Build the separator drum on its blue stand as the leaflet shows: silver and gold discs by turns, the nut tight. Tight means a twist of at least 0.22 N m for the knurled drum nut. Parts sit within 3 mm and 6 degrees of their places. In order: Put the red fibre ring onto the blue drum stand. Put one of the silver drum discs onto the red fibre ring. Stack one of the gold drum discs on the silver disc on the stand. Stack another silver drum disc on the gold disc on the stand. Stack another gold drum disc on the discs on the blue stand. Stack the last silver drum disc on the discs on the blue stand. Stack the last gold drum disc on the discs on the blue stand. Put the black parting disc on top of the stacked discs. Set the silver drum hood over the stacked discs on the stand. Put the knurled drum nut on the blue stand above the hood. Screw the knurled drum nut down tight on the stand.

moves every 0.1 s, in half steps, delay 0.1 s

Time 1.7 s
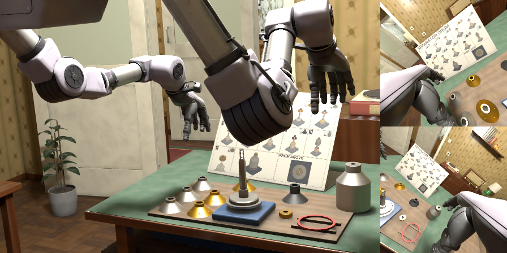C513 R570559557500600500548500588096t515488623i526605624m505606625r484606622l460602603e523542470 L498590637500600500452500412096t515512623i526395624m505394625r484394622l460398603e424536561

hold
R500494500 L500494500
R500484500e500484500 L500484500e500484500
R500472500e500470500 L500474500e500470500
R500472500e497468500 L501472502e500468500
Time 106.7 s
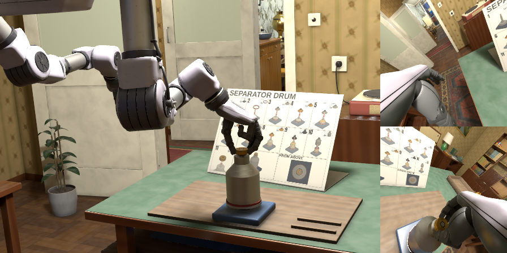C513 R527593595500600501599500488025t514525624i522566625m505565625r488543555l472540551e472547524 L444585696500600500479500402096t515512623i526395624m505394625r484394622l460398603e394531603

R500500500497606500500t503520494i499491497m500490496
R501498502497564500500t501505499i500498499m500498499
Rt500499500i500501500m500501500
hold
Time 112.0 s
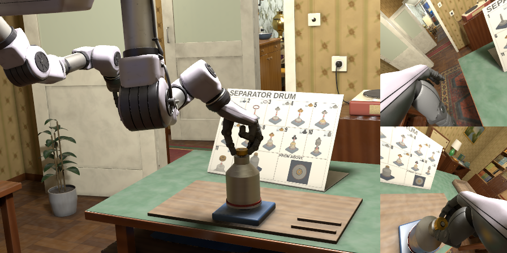C513 R527593595499600501600501500025t515526624i522567625m505565625r488543556l472540551e472547521 L444585696500600500479500402096t515512623i526395624m505394625r484394622l460398603e394531603

R503500500497616500500t503528490i499487496m500488495
R501498502496588498500t501514496i500494498m500494498
R501498502497546500500t501500500i500501500m500499500
Rt502500500m500500499
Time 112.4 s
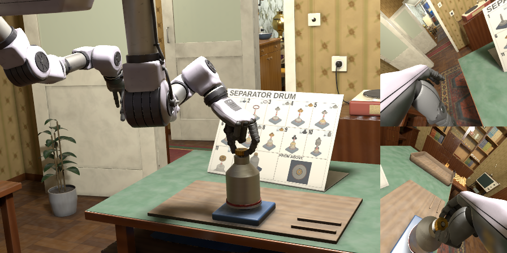C513 R527593595500600501577500436027t513525624i522567625m505566625r488543556l472540551e475548537 L444585696500600500479500402096t515512623i526395624m505394625r484394622l460398603e394531603

R502500499498500501500t502500500i500501500m500500499
R500500500497470500500t501500500i500501500m500501500
R500500500500426500500t501499500i500502500m500501500
R499500498500396500500t501496500i500505500m500505500r500500501l500500501
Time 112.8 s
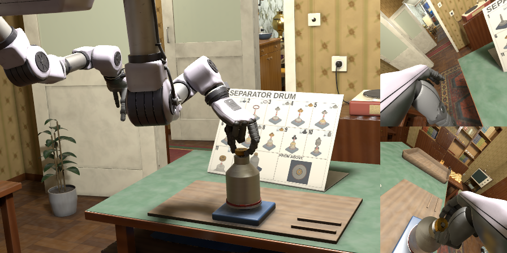C513 R527593595500600500580500440030t514523624i522568625m505567625r488543556l472540551e475548535 L444585696500600500479500402096t515512623i526395624m505394625r484394622l460398603e394531603

R499500498500386500500t500494500i501506500m500507500r500499505l500499504
R501500502502384499500t500496500i500504500r500497506l500499504
R500500500503386500500t500499500m500502500r500498507l500499505
R499498498503384500500t500501500r500499505l500499504
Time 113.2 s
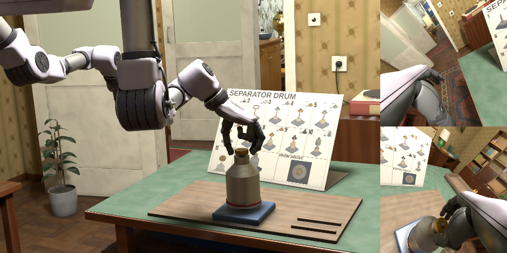C513 R527593596500600499597500524042t515518624i523574625m505575625r489540561l473539555e476544510 L444585696500600500479500402096t515512623i526395624m505394625r484394622l460398603e394531603

R497498500503384500500l500499503
R498498501501384502500t500501500r500500502l500499502
R500498500501386502500
R500498500501386502500
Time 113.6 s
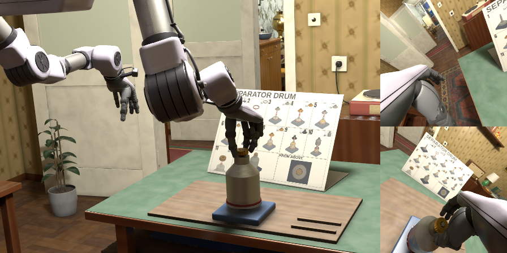C513 R527593595501600499550501587041t515519624i523574625m505574625r489540566l473538559e500532495 L444585696500600500479500402096t515512623i526395624m505394625r484394622l460398603e394531603

R499498498501386502500
R499500498500390503500
R500500500500394503500
R500500500500394503500
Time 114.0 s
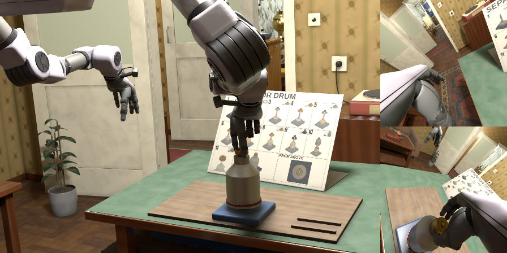C513 R526593595502600499473501596040t515519624i523574625m505574625r489540566l473537559e526517498 L444585696500600500479500402096t515512623i526395624m505394625r484394622l460398603e394531603

R500498500500388503500
R500496500498384504500
R498496501498384504500
R498496501498384504500
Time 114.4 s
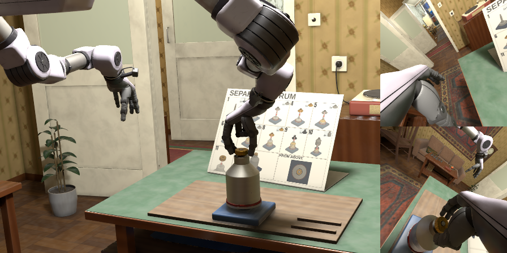C513 R527593595502600500412502548040t515519624i523574625m505574625r489540566l473537559e531521514 L444585696500600500479500402096t515512623i526395624m505394625r484394622l460398603e394531603

R500498500498384504500
R500498500497400502500t500503500i500498500m500498500
R498498501496440501500t500505500i500496500m500496500
R499498498497476500500t500505500m500496500
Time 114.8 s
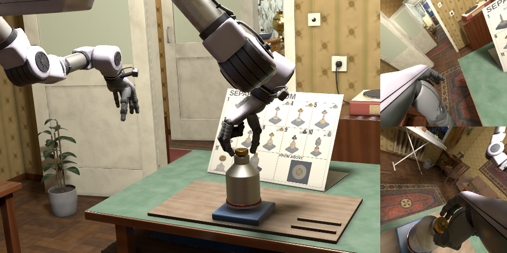C513 R526593595500600501403500477038t515520624i523573625m505573625r489540566l473537559e522533531 L444585696500600500479500402096t515512623i526395624m505394625r484394622l460398603e394531603

Rt500505500i500496500m500496500
R500500500497498500500t500499500i500496500m500496500
Rt500499500i500496500m500496500
Ri500501500m500496500
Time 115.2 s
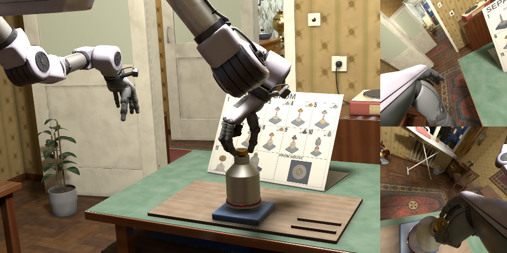C513 R526593595500600500404500472031t515523625i522569625m505568625r489540566l473537559e521533532 L444585696500600500479500402096t515512623i526395624m505394625r484394622l460398603e394531603

Rm500495500
Rt500505499i500498500m500499500
R500500500500516500500t501514497i499493499m500495498r500500498l500500498
R502500499502560499500t501515496i499492498m500494497r500500497
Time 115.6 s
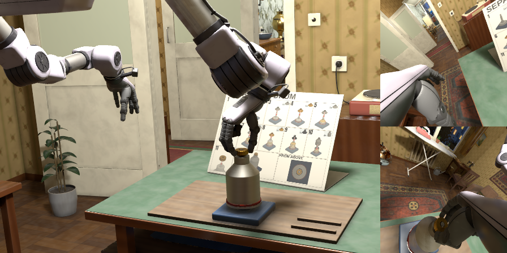C513 R526593595500600499403500475028t515524624i522567625m505566625r489540565l473538559e522533531 L444585696500600500479500402096t515512623i526395624m505394625r484394622l460398603e394531603

R502500499502596499500t502517496i499492498m500492497r500500497l500500497
R502500499500616500500t502519495i499491498m500491497r500500497
R500500500501618502500t504522494i499489497m500489496r500500497l500500498
R499500498503616500500t504525492i499487496m500488495r500500497l500500498
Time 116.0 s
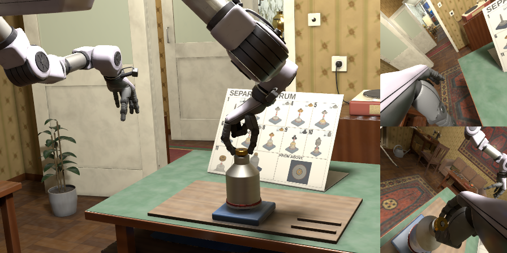C513 R527593595501600499407501538026t514525624i522567625m505566625r489540562l473538556e530524517 L444585696500600500479500402096t515512623i526395624m505394625r484394622l460398603e394531603

R499502498502616499500t504528491i499486496m500487494r500500497l500500498
R499500498503610500500t504529490i499485496m500486494r500501497l500501498
R498500501503608500500l500501498
R498500501503608500500r500501498l500501498
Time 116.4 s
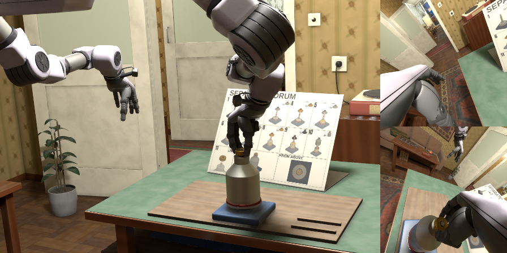C513 R527593595500600499463501593025t514526624i522567625m505565625r488541558l473538554e530515500 L444585696500600500479500402096t515512623i526395624m505394625r484394622l460398603e394531603

R498500501503610498500
R498500501502612496500
R498500501500616497500r500502499l500501499
R500500503500616497500
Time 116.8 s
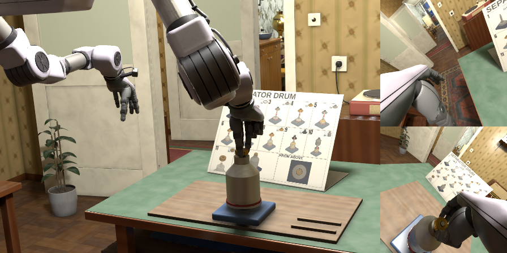C513 R527593595499600500549501587025t514526624i522567625m505565625r488542556l473539552e497533495 L444585696500600500479500402096t515512623i526395624m505394625r484394622l460398603e394531603

R500500503500616497500
R501500502499616498500
R501500502499616498500
R501500502499620498500
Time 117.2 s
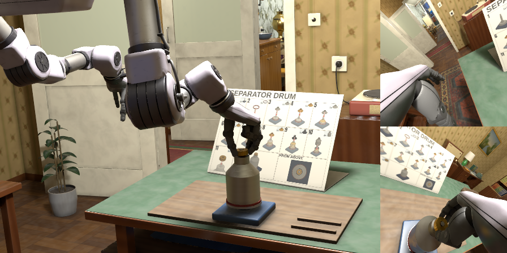C513 R527593595499600500597501523025t514525624i522566625m505565625r488543556l472540551e475544512 L444585696500600500479500402096t515512623i526395624m505394625r484394622l460398603e394531603

R501500502499618498500
R501500502497618500500t506530489i499486495m500487495l500501500
R501500502497610500500t505523493i499489497m500490496
R502498503497572500500t501508498i500496499m500497499l500499500
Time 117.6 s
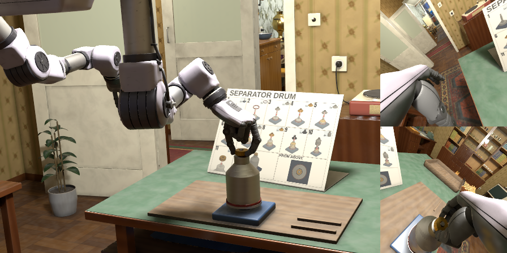C513 R527593595500600501584501445026t514525624i522566625m505565625r488543556l472540551e474548533 L444585696500600500479500402096t515512623i526395624m505394625r484394622l460398603e394531603

R502498503497532500500t499500500i500501500m500501500l500499500
Rt501500500
R501500502499492498500t501500500i500501500
R501500502500454500500t501500500i500501500m500500499
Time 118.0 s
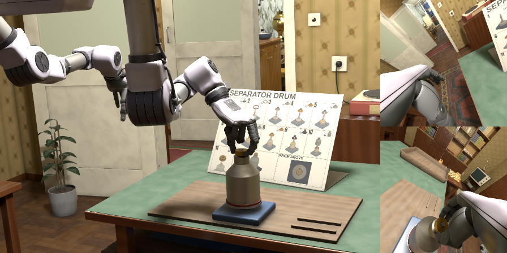C513 R527593595500600500575500434030t513523624i522568625m505567625r488543556l472539551e475548537 L444585696500600500479500402096t515512623i526395624m505394625r484394622l460398603e394531603

R500500500500414500500t501498500i500503500m500502500
R499500498500394500500t501495500i501506500m500507500r500499503l500499502
R499500498500388500500t502495500m500508500r500497506l500499504
R500500500500388500500t501498500m500505500r500497507l500498505
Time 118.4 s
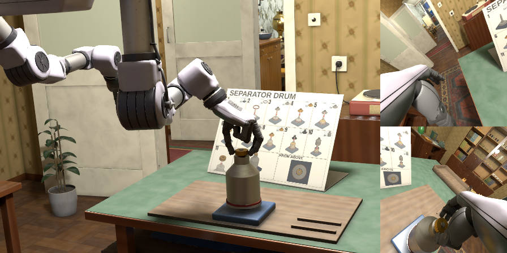C513 R527593595500600499599500487038t514519624i523572625m505572625r488542557l473539552e472548525 L444585696500600500479500402096t515512623i526395624m505394625r484394622l460398603e394531603

R500500500502388499500m500501500r500499506l500499505
R498500501503390500500t500501500r500500504l500500504
R497498500501390502500r500500503
R499498498501388502500
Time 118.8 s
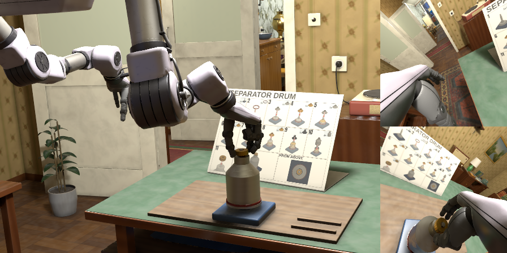C513 R527593596500600499572501569041t515519624i523574625m505575625r489540565l473538559e486539501 L444585696500600500479500402096t515512623i526395624m505394625r484394622l460398603e394531603

R500498500501388502500l500500501
R500500500501388502500
R500498500502390503500
R499498498501392504500
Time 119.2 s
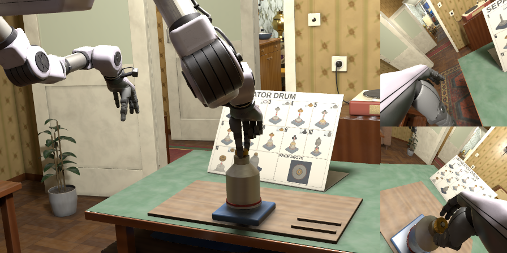C513 R526593596501600499512501599041t515519624i523574625m505574625r489540566l473538559e507529494 L444585696500600500479500402096t515512623i526395624m505394625r484394622l460398603e394531603

R502498499500398503500t500502500i500499500m500499500
R500498500501430502500t500505500i500495500m500496500
R498498501500468503500t500505500m500496500
R499500498500490503500t500505500i500495500m500496500
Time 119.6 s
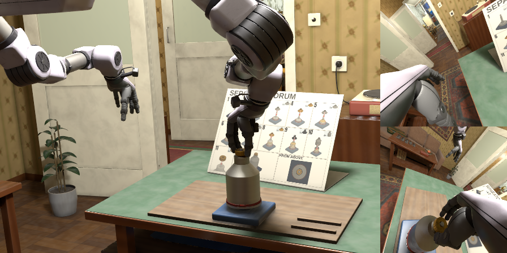C513 R526593595501600500454500589033t515522624i523570625m505571625r489540566l473538560e529515500 L444585696500600500479500402096t515512623i526395624m505394625r484394622l460398603e394531603

Rt501500500i500495500m500496500
R500500500t500499500i500495500m500496500
Rt500499500i500500499m500496500
Ri500501500m500496501
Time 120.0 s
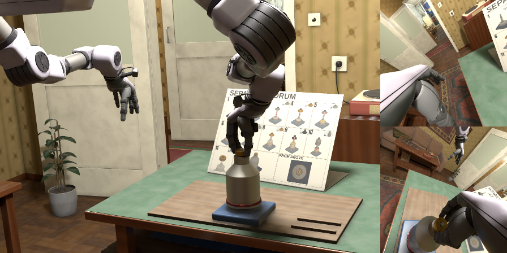C513 R526593595500600500452500588030t515521625i522567625m505566625r489540566l473538560e530515500 L444585696500600500479500402096t515512623i526395624m505394625r484394622l460398603e394531603

Rm500496500
R502500499500504500500t500506499i500499500m500499499
R502502499498536501500t501512498i500495499m500496498r500500498l500500498
R500502500498574501500t501516496i499493498m500494497r500500497
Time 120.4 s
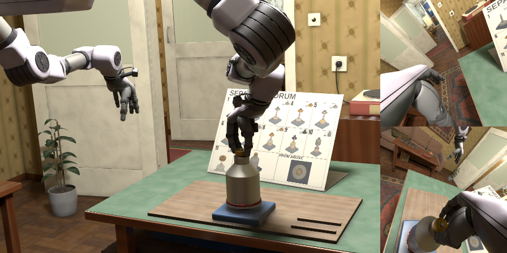C513 R527593595500600500455500589029t515523624i522568625m505566625r489540566l473538560e530515500 L444585696500600500479500402096t515512623i526395624m505394625r484394622l460398603e394531603

R497502500500598500500t501515496i499492498m500492497r500500497l500500497
R497500500502604499500t502518495i499491497m500491496r500500497
R498500501500604497500t503520494i499490497m500489496r500500497l500500498
R498500501500604497500t504523493i499488497m500488495r500500497l500500498
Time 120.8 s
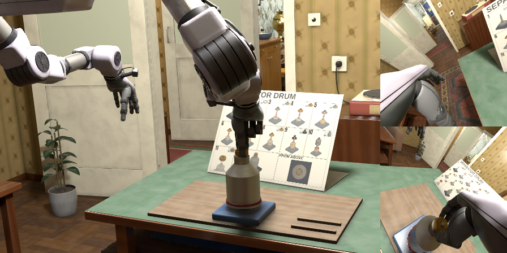C513 R527593595499600499530501596026t514525624i522567625m505565625r489540561l473538556e505529494 L444585696500600500479500402096t515512623i526395624m505394625r484394622l460398603e394531603

R500500503500604497500t504526492i499487497m500487495r500500497l500500498
R500500503500602497500t505529490i499486496m500486494r500501497l500501498
R500500503499606498500l500501498
R500500503500604500500r500501498l500501498
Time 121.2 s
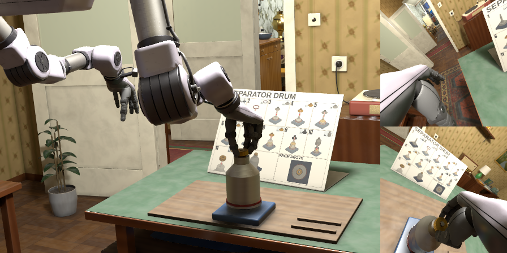C513 R527593595499600500586501551025t514525624i522566625m505564625r488541558l473539553e481542505 L444585696500600500479500402096t515512623i526395624m505394625r484394622l460398603e394531603

R500500503499602498500r500501498l500501498
R500500503499602498500
R500500503499588498500
R500498503499566498500
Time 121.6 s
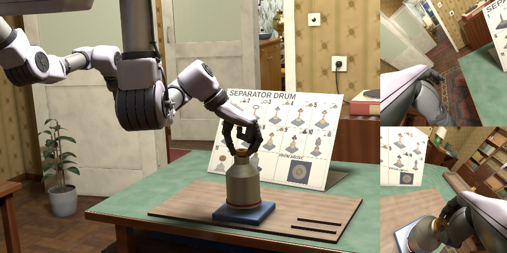C513 R527593595500600500599500484025t513525624i522566625m505564625r488542556l472540551e472547522 L444585696500600500479500402096t515512623i526395624m505394625r484394622l460398603e394531603

R501498504499556498500
R502500503500556500500
R502500503500554500500t507529489r500501500l500501499
R502498503500552500500
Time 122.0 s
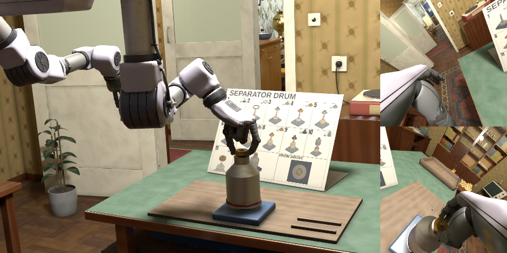C513 R527593595500600500585500448025t512525624i522566625m505565625r488542556l472540551e474548533 L444585696500600500479500402096t515512623i526395624m505394625r484394622l460398603e394531603

R501498502498536501500
hold
R502498503500504500500
Rt509529490
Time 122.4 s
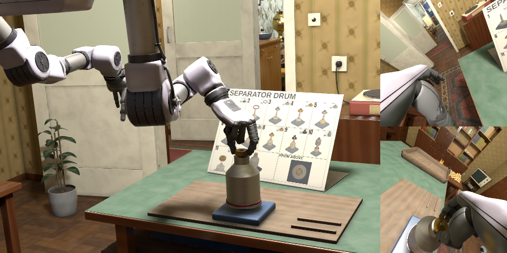C513 R527593595500600500576500435025t512525624i522566625m505565625r488543556l472541550e475548537 L444585696500600500479500402096t515512623i526395624m505394625r484394622l460398603e394531603

hold
Rt508524493i499489497m500489496
R502498503500502500500t503509498i500496499m500496499
Rt499500500i500501500m500501500
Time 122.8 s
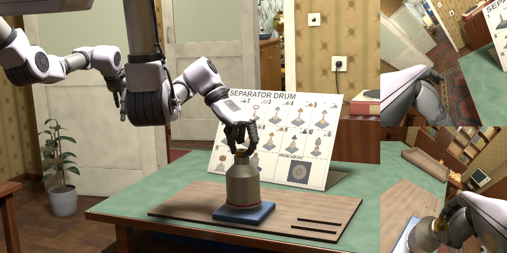C513 R527593595500600500576500435026t512525624i522566625m505565625r488543556l472541550e475548537 L444585696500600500479500402096t515512623i526395624m505394625r484394622l460398603e394531603

Rt500499500
R501500502500496500500i500501500
R501500502500460500500t501500500i500501500m500500499
R500500500500418500500t501499500i500503500m500502500
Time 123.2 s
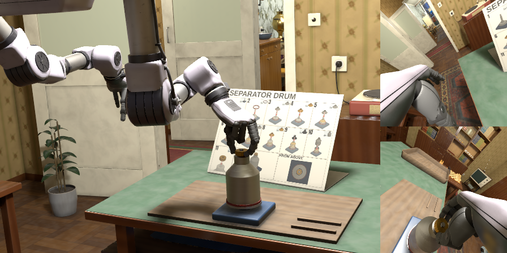C513 R527593595500600500578500437030t511522624i522568625m505567625r488543556l472541550e475548537 L444585696500600500479500402096t515512623i526395624m505394625r484394622l460398603e394531603

R499500498500396500500t502495500i501506500m500507500r500499502l500499502
R499500498500396500500t503495500m500508500r500498506l500499504
R500500500502428499500t502497500m500505500r500497507l500499504
Rt501500500m500501500r500498506l500499505
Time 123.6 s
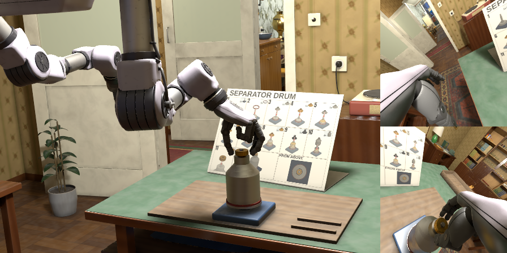C513 R527593595500600499600500505042t514518624i523574625m505575625r489540561l472539554e473546518 L444585696500600500479500402096t515512623i526395624m505394625r484394622l460398603e394531603

Rt501501500r500500504l500499504
R500498503t501502500i500499500r500500503l500498504
Rt501505500i500496500m500496500
Rr500500501
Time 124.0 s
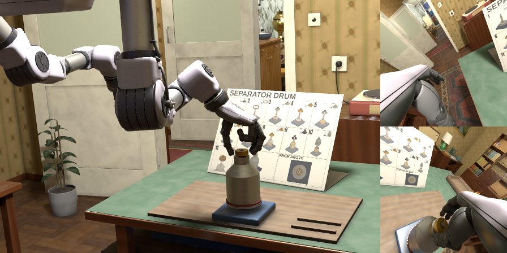C513 R527593595500600500600500507038t515520624i523572625m505573625r489540566l473537559e473546517 L444585696500600500479500402096t515512623i526395624m505394625r484394622l460398603e394531603

Rt500504500i500496500m500495500
Rt500503500i500496500m500496500
Rt500498500i500496500m500495500
Ri500496500m500495500
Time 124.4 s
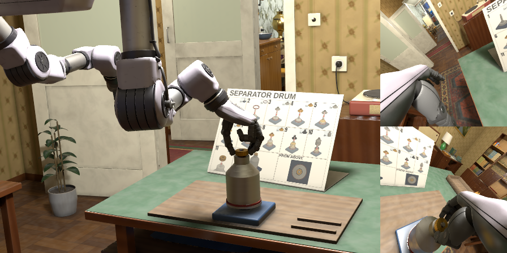C513 R527593595500600500600500507030t515522624i522567625m505568625r489540566l473537559e473546517 L444585696500600500479500402096t515512623i526395624m505394625r484394622l460398603e394531603

Ri500501500m500495500
Rt501512498i500495499m500496498r500500499l500500499
Rt502526494i499489497m500491496r500500497l500500498
Rt502528492i499487496m500489495l500500497
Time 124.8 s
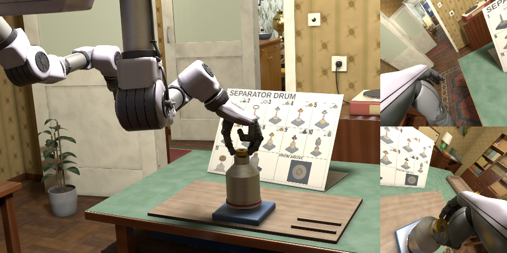C513 R527593595500600500600500507028t515523624i522566625m505566625r489540565l473537559e473546517 L444585696500600500479500402096t515512623i526395624m505394625r484394622l460398603e394531603

R500500500500512500500t502523493i499489496r500500497
R502500499500528500500t502524493i499487496m500487495r500500497l500500498
R502500499500534500500t503525492r500500497l500500498
R500500497500534500500t505529490i499485496m500485494r500500497l500500498
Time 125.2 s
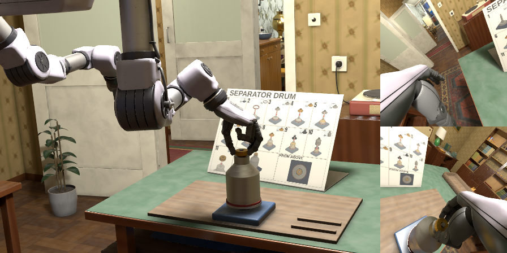C513 R527593596500600500600500492026t512525624i522565625m505566625r489540561l473537555e472547521 L444585696500600500479500402096t515512623i526395624m505394625r484394622l460398603e394531603

R500500497500534500500t508533488i499484495m500483493r500501497l500501498
R500500497498534501500t508534487i499483494m500483492r500501497l500501498
R500500497498532501500t509534487l500501498
R500500497498530501500r500501498l500501498
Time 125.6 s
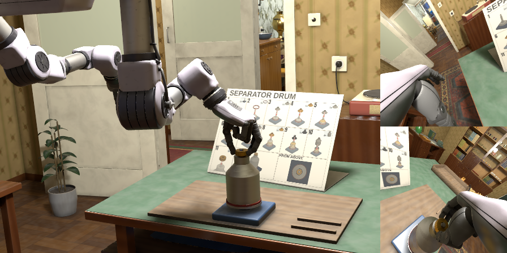C513 R527593596500600500596500472026t511525624i522565625m505566625r488541557l473538553e472548525 L444585696500600500479500402096t515512623i526395624m505394625r484394622l460398603e394531603

R500500497500526500500
R499500498500524500500t511534487m500483493r500502499l500501499
R499500498499522498500
R499500498497520500500t512535487l500501499
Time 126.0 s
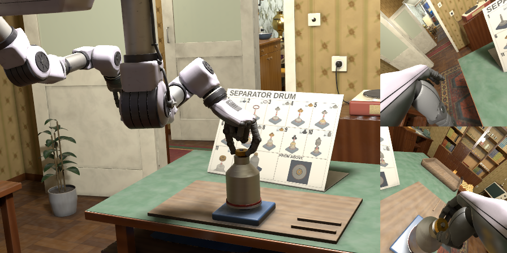C513 R527593595500600500590500456025t510525624i522565625m505565625r488543556l472539551e473548530 L444585696500600500479500402096t515512623i526395624m505394625r484394622l460398603e394531603

R499500498500514500500
hold
Rt512535486
hold
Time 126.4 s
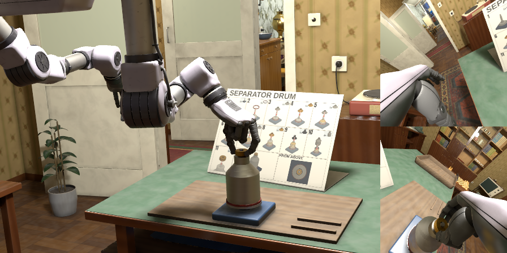C513 R527593595500600500587500450025t512525624i522565625m505565625r488543556l472540550e473548532 L444585696500600500479500402096t515512623i526395624m505394625r484394622l460398603e394531603

R501500502500504500500
R500500500498510501500
R500500500500518500500
R500500500500516500500
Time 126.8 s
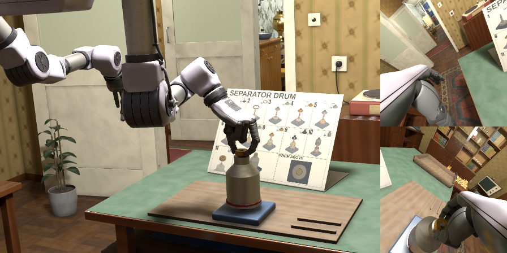C513 R527593595500600500583500445025t517525624i522565625m505565625r488543556l472540550e474548534 L444585696500600500479500402096t515512623i526395624m505394625r484394622l460398603e394531603

hold
hold
hold
hold
R499500498500512500500
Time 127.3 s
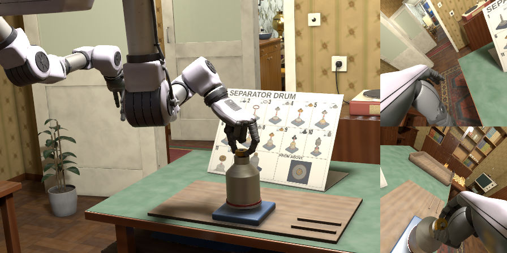C513 R527593595500600500582500442025t516525624i522565625m505565625r488543556l472540550e474548535 L444585696500600500479500402096t515512623i526395624m505394625r484394622l460398603e394531603

R499500498500520500500
R499500498500516500500
hold
hold
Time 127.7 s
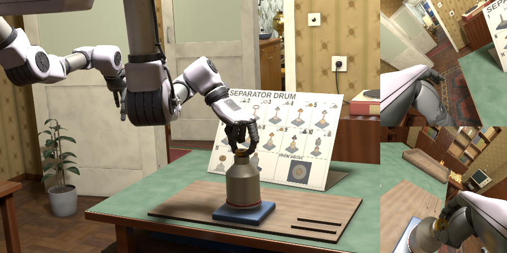C513 R527593595501600500577500436026t515525624i522565625m505566625r488543556l472540550e475548537 L444585696500600500479500402096t515512623i526395624m505394625r484394622l460398603e394531603

Rt506526492i499487496m500487495
Rt502509498i500496499m500495498
Rt500499500i500501500m500501500
R499500498498500501500
Rt501500500i500501500
R500500500500502500500t501500500m500501500
R500498500t500498500i500502500m500503500
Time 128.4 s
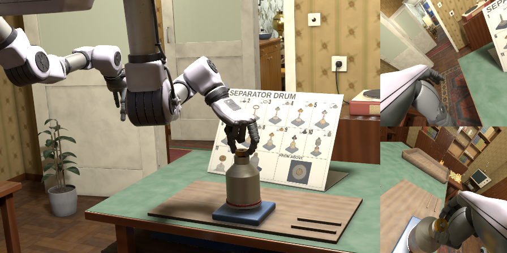C513 R527593595500600499577499436030t515522624i522567625m505567626r488543556l472540550e475548537 L444585696500600500479500402096t515512623i526395624m505394625r484394622l460398603e394531603

R500496500t500495500i501507500m500506500r500499503l500499503
Rt500493500i501512500m500509500r500498506l500499504
Rt500493500m500509500r500497507l500499504
Rr500498506l500499505
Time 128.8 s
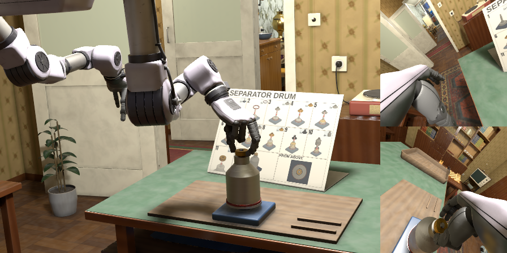C513 R527593595500600500576500435041t515518624i523574625m505574626r488542559l473539553e475548537 L444585696500600500479500402096t515512623i526395624m505394625r484394622l460398603e394531603

Rt500498500i500501500r500499504l500499504
R500494500t501500500l500499504
R499466498t500497500i500503500m500503500
R492438496t500494500i501507500m500507500r500500501
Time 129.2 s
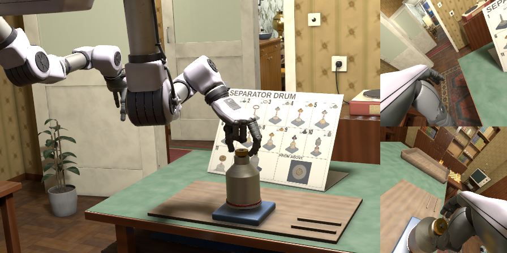C513 R527592595500600500576500435051t515514624i523579625m505580626r489540565l473538559e475548537 L444585696500600500479500402096t515512623i526395624m505394625r484394622l460398603e394531603

R467430485t500491500i501509500m500509500
R437444469502498499500
R424460461
R430468462498502501500
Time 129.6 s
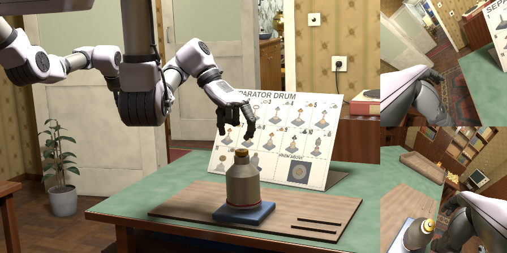C513 R518579591501600501577500436068t515505624i524588625m505589626r489540566l473538560e463548534 L444585696500600500479500402096t515512623i526395624m505394625r484394622l460398603e394531603

R460480480498502501500
hold
R499500498
hold
